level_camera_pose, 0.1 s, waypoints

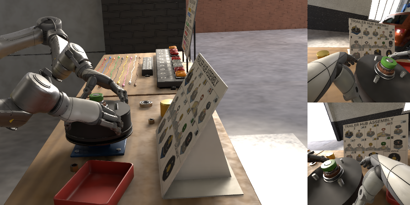R -188 382 1022, 0 74 67, 100 2 -3, 104, tips 7 -21 127, 24 123 128, 6 123 129, -12 124 125. L -188 384 1199, 0 75 -66, -100 -2 -3, 104, tips 8 21 127, 25 -124 128, 7 -124 129, -11 -125 124. Base. Camera 487, -1 30 95, 100 4 0
R453596506500574567600502497104t500500500i500500500m500500500r500500500 L453596550500575434400498497104t500500500i500500500m500500500r500500500 B500500500

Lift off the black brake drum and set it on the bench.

R453597510501575566600502497104 L453597546501575434400498497104 B500501500
